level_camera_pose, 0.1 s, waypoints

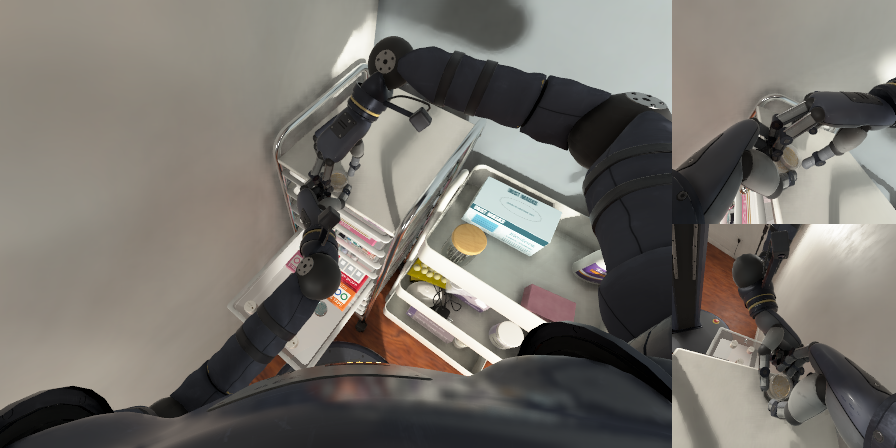R 7 480 372, 0 100 0, -83 0 -55, 43, tips 15 19 125, 25 76 126, 5 77 125, -10 40 59, -22 40 54. L 4 498 368, 58 31 76, 79 0 -61, 17, tips 15 -27 124, 16 -73 125, 6 -45 63, -10 -42 56, -22 -42 51. Camera 1422, 0 88 48, 100 0 0
R502620343500600500417500445043t500500500i500500500m500500500r500500500l500500500 L501624342558531576579500439017t500500500i500500500m500500500r500500500l500500500

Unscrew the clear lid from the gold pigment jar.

R502620343500600500417500445050t500497500i499502500m500504500r500500503l500500503 L501624342558530576579500439002t505462482i506542482m500501500
